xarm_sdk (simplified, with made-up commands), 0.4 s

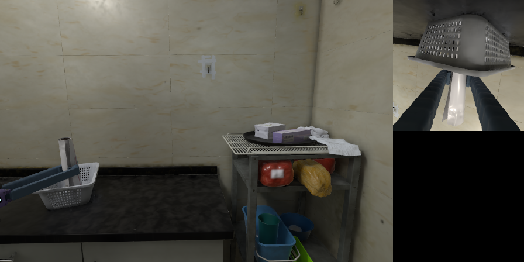R 622 -484 149, 42 -91 0, 91 42 1, 47. Camera -461 -223 489, 69 -71 -17, -72 -69 -1
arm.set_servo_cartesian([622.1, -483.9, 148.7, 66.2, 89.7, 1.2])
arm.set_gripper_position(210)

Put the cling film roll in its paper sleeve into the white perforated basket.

arm.set_servo_cartesian([621.9, -484.1, 143.7, 75.0, 89.7, 10.0])
arm.set_gripper_position(185)
